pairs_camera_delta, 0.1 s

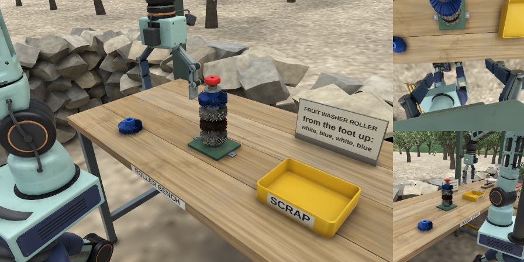R -70 -97 737, 5 88 48, 83 23 -51, 138. Base. Camera 523, -5 -88 -48

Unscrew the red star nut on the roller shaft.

position x=+3 y=-10 z=+0 rotation rx=+0.0 ry=+0.4 rz=+0.2 | base forward=+0 left=+0 turn_left=+0.0
